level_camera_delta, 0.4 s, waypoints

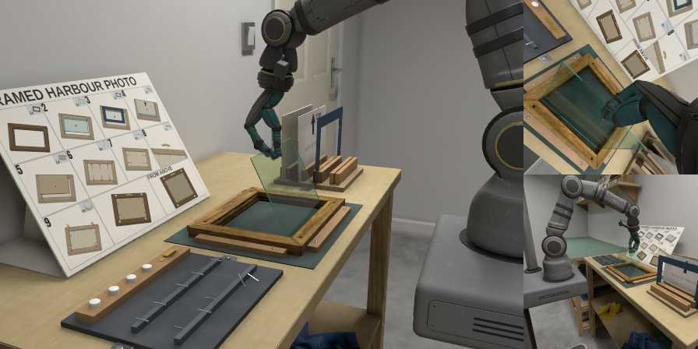R 24 215 913, 42 90 -16, -84 44 31, 0, tips 12 36 104, 18 44 105, 5 44 106. Base. Camera 352, 0 27 96, 100 0 0

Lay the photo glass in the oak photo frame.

R459544519487505465500t505532479i498477487m500488493 B500500500
